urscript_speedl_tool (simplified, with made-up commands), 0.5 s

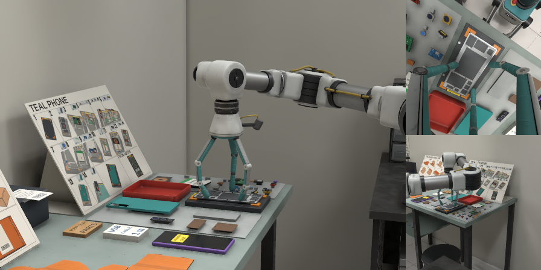R 61 444 1520, 1 100 0, -31 0 -95, 86, tips 0 -49 199, 42 24 199, -43 25 199. Base. Camera 476, 0 19 98, 100 0 0

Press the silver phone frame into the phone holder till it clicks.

speedl(in_tool([0.010, -0.010, 0.001, 0.00, 0.00, 0.00]), a=5)
rq_move(165)
set_thumb([0.000, 0.010, -0.002])
set_index([-0.021, -0.012, -0.002])
set_middle([0.021, -0.013, -0.002])
set_base([0.000, 0.000, 0.000])
